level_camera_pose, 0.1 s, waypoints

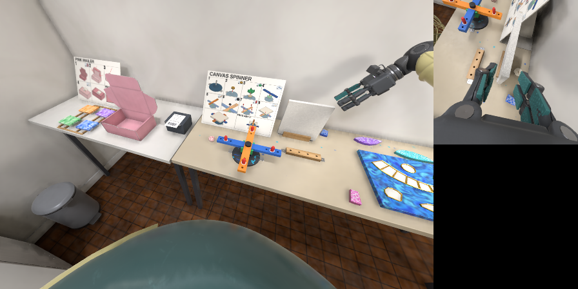R 561 342 592, -56 82 14, 32 6 94, 46. Base. Camera 576, 0 72 69, 100 0 0
R640585398444582514532506594046 B500500500

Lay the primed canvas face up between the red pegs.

R631598400444582514533505594046
